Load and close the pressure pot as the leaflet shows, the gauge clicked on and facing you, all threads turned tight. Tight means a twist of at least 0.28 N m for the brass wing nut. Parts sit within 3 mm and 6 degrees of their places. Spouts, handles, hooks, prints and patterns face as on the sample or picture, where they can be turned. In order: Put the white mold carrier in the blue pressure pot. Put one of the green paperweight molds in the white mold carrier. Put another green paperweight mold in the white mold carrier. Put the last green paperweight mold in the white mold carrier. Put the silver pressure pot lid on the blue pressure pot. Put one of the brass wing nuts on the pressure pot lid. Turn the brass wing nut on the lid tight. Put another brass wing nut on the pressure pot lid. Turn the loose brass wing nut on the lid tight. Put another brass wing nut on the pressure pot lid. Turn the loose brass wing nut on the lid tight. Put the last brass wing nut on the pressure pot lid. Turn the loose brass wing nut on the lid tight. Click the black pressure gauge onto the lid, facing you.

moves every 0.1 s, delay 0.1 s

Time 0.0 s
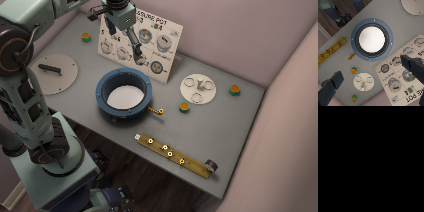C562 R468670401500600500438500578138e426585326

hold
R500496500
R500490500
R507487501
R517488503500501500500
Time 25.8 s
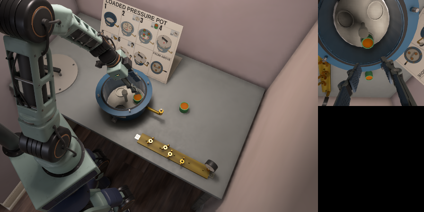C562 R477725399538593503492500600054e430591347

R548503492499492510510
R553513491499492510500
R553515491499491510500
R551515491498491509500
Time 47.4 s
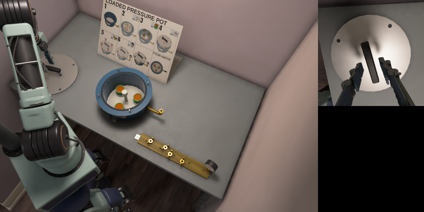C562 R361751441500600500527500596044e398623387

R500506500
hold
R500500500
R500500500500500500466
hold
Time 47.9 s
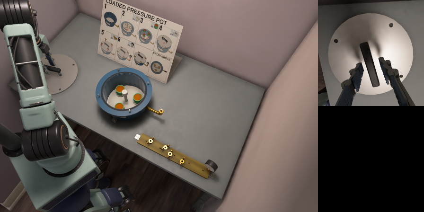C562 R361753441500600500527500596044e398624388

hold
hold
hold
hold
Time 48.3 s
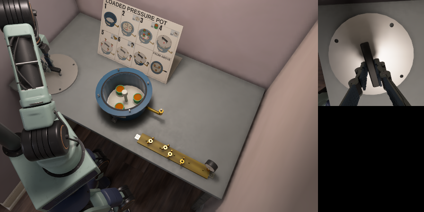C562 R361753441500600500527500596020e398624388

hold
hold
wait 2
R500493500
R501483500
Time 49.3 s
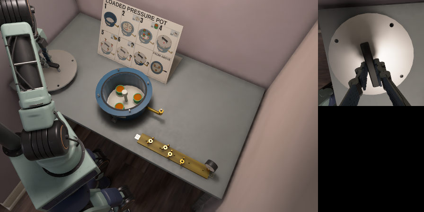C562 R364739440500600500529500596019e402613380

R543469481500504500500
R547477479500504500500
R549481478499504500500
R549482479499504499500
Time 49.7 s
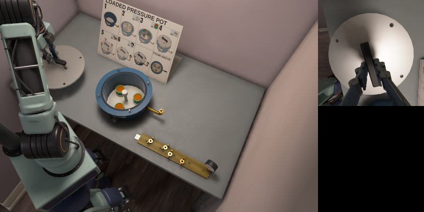C562 R383726432499600501535500594019e414601367

R549482479500504499500
R549481478500504499500
R550481478499504499500
R550482478499504499500
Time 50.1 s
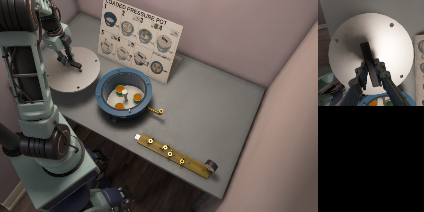C562 R404719423500600501540500592019e420593354

R549485478500504500500
R550488478500504500500
R548494479499504499500
R544500481499504499500
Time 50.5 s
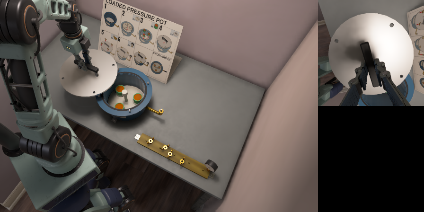C562 R426714413499600501545500589019e424589343

R532502486
R519502491
R508501497
R502500499
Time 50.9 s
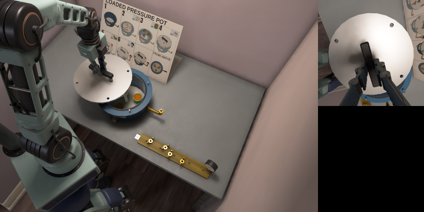C562 R438715408500600500548500588019e426589342

R500498500
hold
R500498500
hold
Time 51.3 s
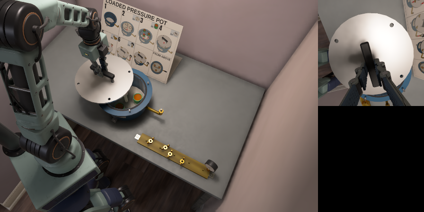C562 R438715408500600500548500588019e426589342

R503499499
R508499496
R516499492
R524499489
R530499487
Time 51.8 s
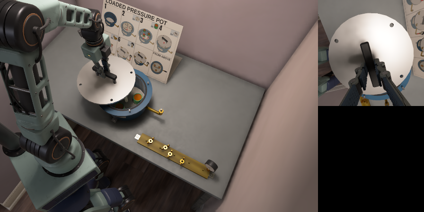C562 R443715406500600500547500588019e427588340

R532500487
R528500488
R522499490
R516501493
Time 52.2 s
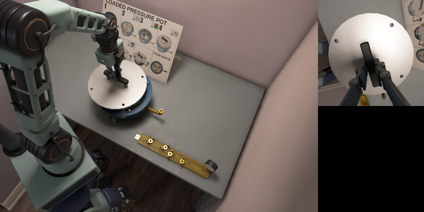C562 R456716401500600500548500588019e430588339

R509504496
R504508498
R501509499
R500510500
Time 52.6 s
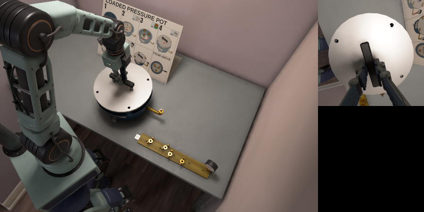C562 R459719399500600500548500588019e432589341

R499509500
R499509500
R500507500
R500504500
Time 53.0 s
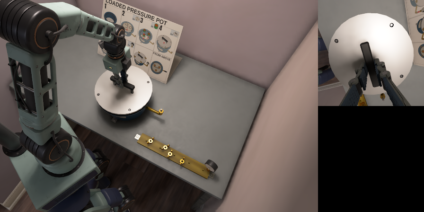C562 R459724399500600500548500588019e434591344

hold
hold
hold
R500500500
R500503500500500500521
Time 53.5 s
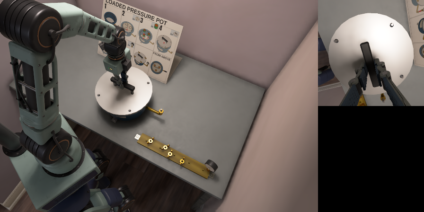C562 R459725399500600500548500588019e434591344

R500503500
hold
hold
hold
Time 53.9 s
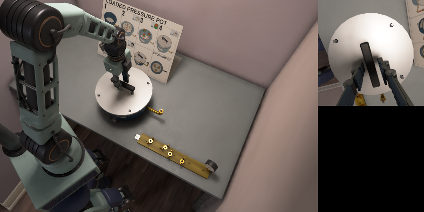C562 R459726399500600500548500588040e435591345

hold
R500493500
R500484499
R502471496500501500500
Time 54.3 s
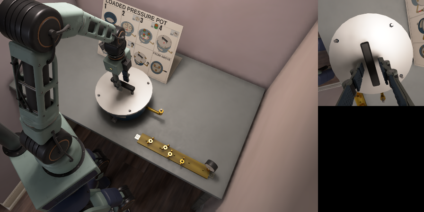C562 R459722399500600500548500588041e433590343

R506464489500503500500
R514475475500505500500
R522493463500507500500
R524511458500507501500
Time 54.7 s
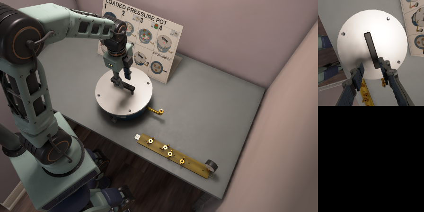C562 R465712389500600500554500584040e428586332

R524521458499507500515
R524526458499508500500
R524527457499508500500
R524527457500507500500
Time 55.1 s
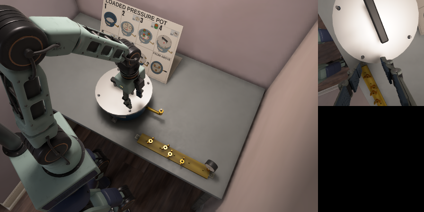C562 R476723371499600500563500578056e433587331

R524526459500507499500
R524527459499507499500e527507500
R522529461499507499500
R518535469500507499500
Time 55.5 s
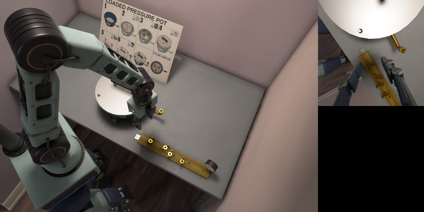C562 R486735354499600500571500571055e445590331

R512537479500506499500
R505530490499504500500
R502520497
R500509500500501499500
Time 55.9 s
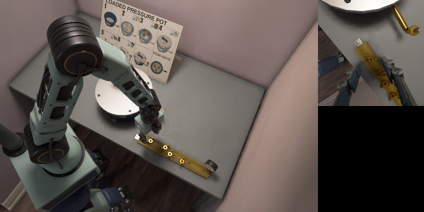C562 R489748348499600500575501566056e457597335

hold
hold
hold
R500506500
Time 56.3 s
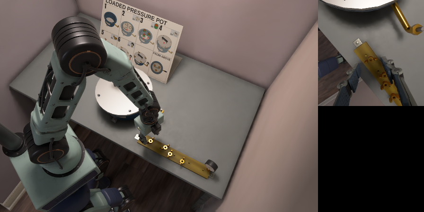C562 R489748348500600500575500566055e458597335

R500513499500499500500
R500519499
R501521499500499500500
R500518499
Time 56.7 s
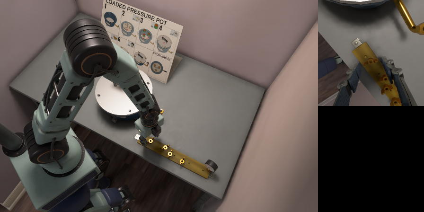C562 R489756347500600500574500567055e464602337

R500512500
R500505500
hold
R500500500
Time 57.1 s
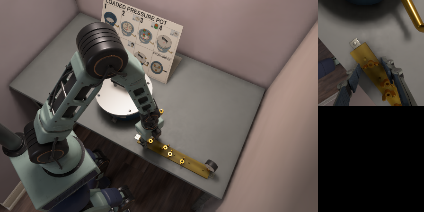C562 R489759347500600500574500567055e467604338

R500500500500500500474
hold
hold
hold
hold
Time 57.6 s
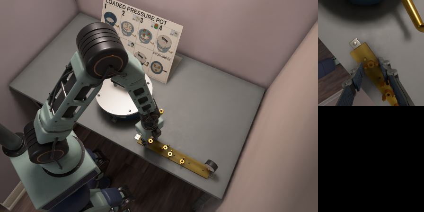C562 R489759347500600500574500567040e467604338

hold
hold
hold
R500494500
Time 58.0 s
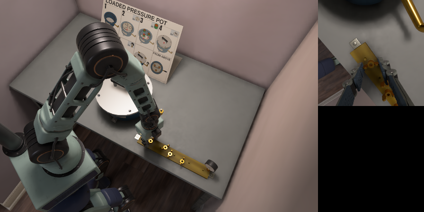C562 R489759347500600500574500567039e467604338

R500486500500499500500
R499477501500495500500
R498472502500489500500
R497471504500478500500
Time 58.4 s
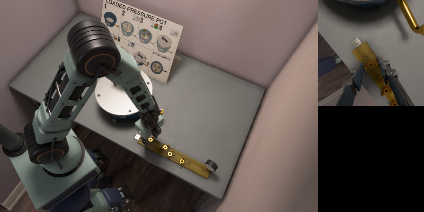C562 R489752348500600500571500571039e459598335

R495473505500468500500
R494474508500464500500
R492476510500464500500
R490478512500463501500
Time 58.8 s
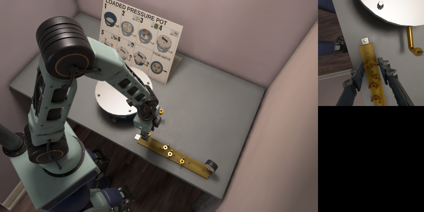C562 R486740350501600500531500595039e449591329

R489479513500463501500
R488481514500464500500
R486482515500464500500
R485483517500463500500
